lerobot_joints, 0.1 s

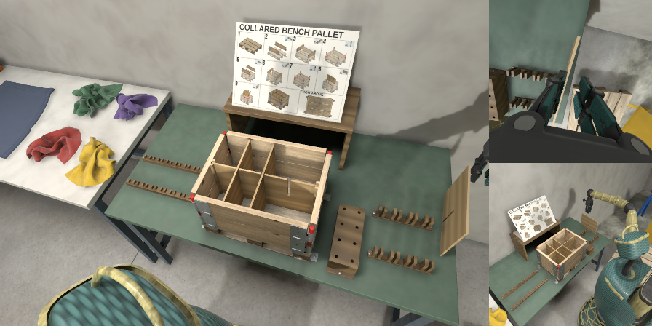R joints 130 45 37 64 -56 -85 5, 860 -567 254, -1 0 -100, 0 -100 0, 24. Torso joints 460. Base. Camera 136 -205 1062, 51 33 -79, 41 -90 -11
{"j1.pos": 130.2, "j2.pos": 45.1, "j3.pos": 37.4, "j4.pos": 64.4, "j5.pos": -56.3, "j6.pos": -84.6, "j7.pos": 4.9, "grip.pos": 22, "t1.pos": 460.5, "forward.pos": 0.0, "left.pos": 0.0, "turn_left.pos": 0.0}

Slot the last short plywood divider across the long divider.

{"j1.pos": 128.5, "j2.pos": 46.0, "j3.pos": 38.0, "j4.pos": 66.6, "j5.pos": -57.5, "j6.pos": -82.2, "j7.pos": 6.5, "grip.pos": 22, "t1.pos": 460.9, "forward.pos": 0.1, "left.pos": 0.0, "turn_left.pos": 0.0}
